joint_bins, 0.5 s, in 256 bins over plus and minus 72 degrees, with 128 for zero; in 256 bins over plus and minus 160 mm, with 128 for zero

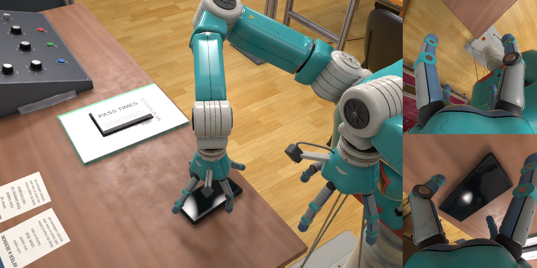R joints 117 74 -101 116 -71 74 -37, 445 -252 28, -1 1 -100, 12 -99 -1, 108, tips 0 -61 123, 96 0 109, 0 61 123, -96 0 109. L joints 125 32 -66 96 -61 98 6, 355 -13 184, 0 0 -100, 0 -100 0, 126, tips 0 73 123, 73 0 123, 0 -73 123, -73 0 123. Torso joints 206. Camera 751 189 703, -39 -62 -68, -85 53 1

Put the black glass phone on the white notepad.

126 127 128 127 126 126 128 161 128 139 128 126 128 130 128 111 128 130 128 129 128 128 128 128 128 128 128 255 128 128 128 128 128 128 128 128 128 128 128 128 128
